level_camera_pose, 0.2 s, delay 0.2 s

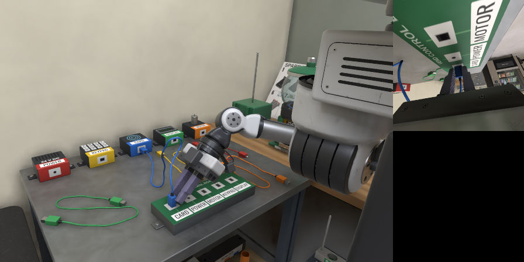R -33 383 561, -56 71 -43, 62 2 -78, 17. Base. Camera 1286, 1 36 93, 100 -3 0
R492596390444571457562502422017 B500500500

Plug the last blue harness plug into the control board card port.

R492596390444571457562502422031
